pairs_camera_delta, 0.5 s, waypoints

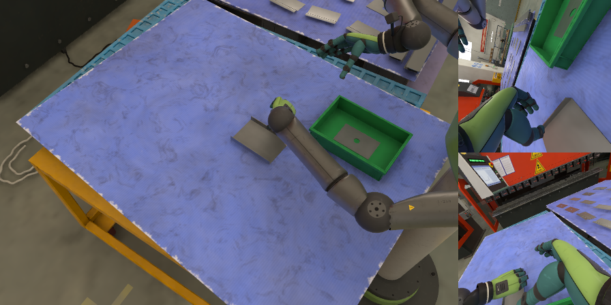R 294 -257 1119, -71 64 29, -40 -71 58, 96, tips 15 -12 123, 21 106 124, 4 106 125, -13 107 122, -28 104 102. L 146 -100 1270, -37 22 90, -64 65 -42, 32, tips 15 -23 124, 21 -70 125, 4 -70 125, -12 -71 122, -27 -73 109. Camera 1995, -1 -56 -83

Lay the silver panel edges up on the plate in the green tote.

L: position x=-4 y=+19 z=+46 rotation rx=+0.0 ry=+0.3 rz=+0.4 grip=-1 thumb thumb_x=+0 thumb_y=+1 thumb_z=+0 index index_x=+0 index_y=+0 index_z=-1 middle middle_x=+0 middle_y=+1 middle_z=+0 ring ring_x=+0 ring_y=+0 ring_z=+0 little little_x=+0 little_y=+1 little_z=+0
